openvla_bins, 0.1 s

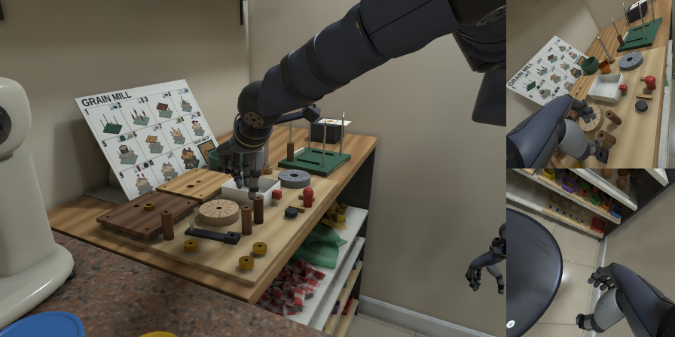R 791 405 1224, 25 97 6, -60 11 79, 60, tips 15 9 125, 21 84 126, 4 85 125, -12 85 122, -28 87 109. L -12 38 731, 0 91 41, 36 38 -85, 36, tips 15 -21 124, 24 -72 125, 7 -72 125, -10 -40 66, -21 -40 59. Camera 1308, -1 -94 -35

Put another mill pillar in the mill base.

128 128 128 128 128 128 160 128 128 128 128 128 128 128 128 128 128 128 128 128 128 128 128 132 129 128 128 128 96 128 128 128 128 128 128 128 128 128 128 128 128 128 128 128
